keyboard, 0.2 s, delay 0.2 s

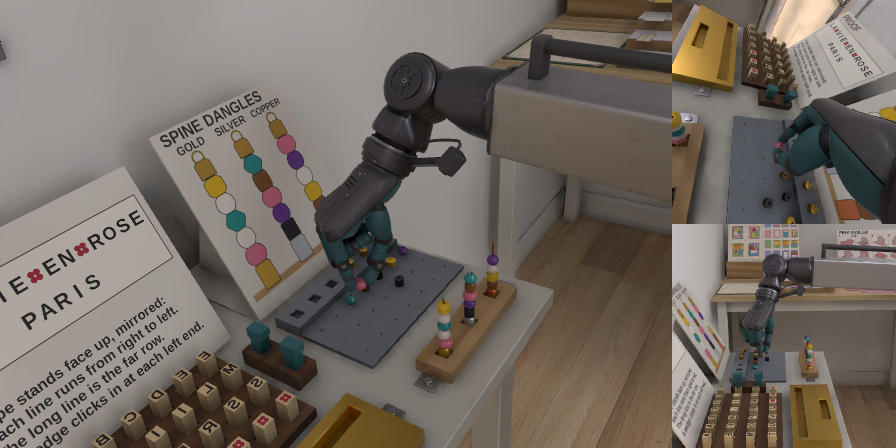R -16 440 607, 6 100 -4, -94 5 -34, 0, tips 15 39 121, 16 63 122, 7 32 72, -8 29 66, -17 31 58. Base. Camera 1300, -5 51 86, 99 11 0

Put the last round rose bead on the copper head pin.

> d42 r20 w4 e2
